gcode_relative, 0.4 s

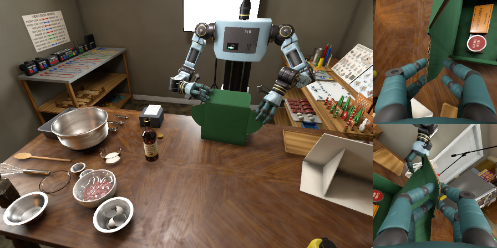R 545 -89 1146, 35 94 1, 61 -23 76, 0, tips 19 -6 129, 19 9 131, -19 5 130, -19 -10 131. L 571 159 1070, 40 -38 -83, -92 -17 -36, 25, tips 19 21 131, 19 -21 131, -19 -21 131, -19 21 131. Base. Camera 1423 59 1581, -79 -24 -56, -29 96 -1

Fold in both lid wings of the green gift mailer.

T1 G91 G1 X-4.4 Y-0.1 Z-20.1 A-10.8 B-29.5 C4.9 S0.0
T1 M100 (index) 0.0 -0.7 -1.7
T1 M100 (middle) 0.0 -0.9 0.1
T1 M100 (ring) 0.0 0.5 0.2
T2 G91 G1 X0.2 Y-3.6 Z-3.2 A0.0 B0.0 C0.0 S25.7
